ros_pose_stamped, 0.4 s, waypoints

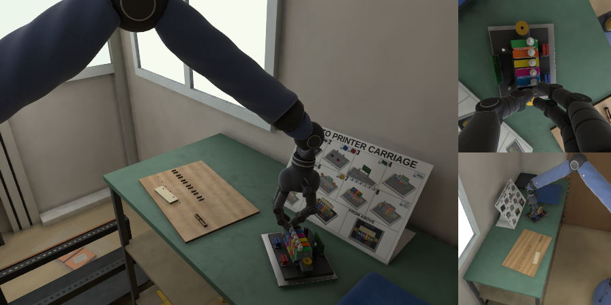R -69 -1073 96, 1 11 -99, 45 89 11, 1, tips 0 -13 177, 15 13 178, -15 7 177. Base. Camera -692 -567 736, 79 -39 -47, -45 -89 -1
pose: {position: {x: -0.0687, y: -1.0728, z: 0.0963}, orientation: {x: -0.228, y: -0.972, z: -0.057, w: 0.008}}
gripper: {position: 0.0008}
thumb: {thumb_x: 0.0000, thumb_y: -0.0133, thumb_z: 0.1765}
index: {index_x: 0.0152, index_y: 0.0126, index_z: 0.1781}
middle: {middle_x: -0.0152, middle_y: 0.0073, middle_z: 0.1771}
base: {forward: 0.0000, left: 0.0000, turn_left: 0.000}

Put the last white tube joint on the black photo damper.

pose: {position: {x: -0.0681, y: -1.0722, z: 0.0955}, orientation: {x: -0.228, y: -0.972, z: -0.057, w: 0.007}}
gripper: {position: 0.0053}
thumb: {thumb_x: 0.0000, thumb_y: -0.0164, thumb_z: 0.1766}
index: {index_x: 0.0152, index_y: 0.0150, index_z: 0.1782}
middle: {middle_x: -0.0152, middle_y: 0.0102, middle_z: 0.1775}
